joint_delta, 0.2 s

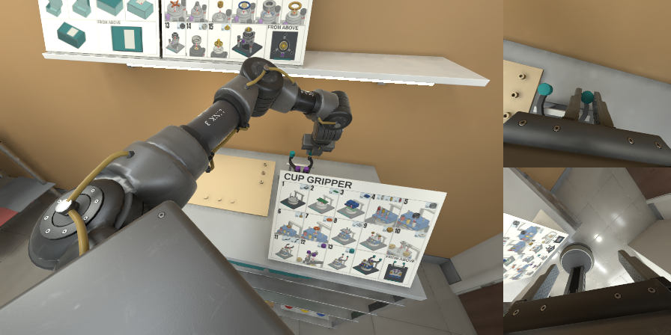R joints 134 30 -119 93 -84 36 145, 528 -289 376, 0 0 -100, 0 -100 0, 110. L joints 100 18 -120 69 -65 -13 -4, 724 291 143, 43 30 -85, 56 -83 0, 21. Torso joints 817. Base. Head 44 44. Camera 110 56 637, 52 49 -70, 69 -73 0

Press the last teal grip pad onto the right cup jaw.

L496499499497503498499479 B500500500
